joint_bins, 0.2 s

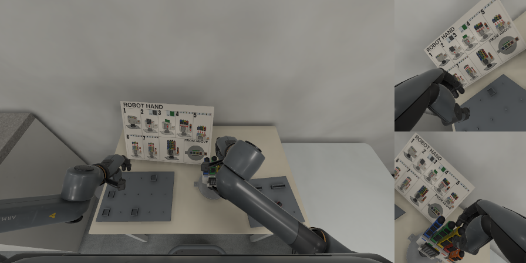R joints 0 29 -47 133 -9 -86 51, 421 -85 255, 1 0 -100, 100 5 1, 21, tips 16 29 123, 25 67 124, 6 66 124, -14 42 57. L joints 22 92 -80 131 -9 -42 103, 396 276 179, 0 0 -100, -100 1 0, 33, tips 17 -22 123, 26 -71 125, 6 -71 125, -13 -41 67. Torso joints 853. Base. Head 0 53. Camera 125 0 800, 61 0 -79, 0 -100 0

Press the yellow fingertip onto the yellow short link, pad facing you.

129 129 129 130 130 127 126 63 128 125 128 128 130 128 128 129 128 128 128 128 128 128 128 128 128 128 128 87 128 128 128 128 128 128 128 128 128 128 128 128 128 128 128 128 128 128
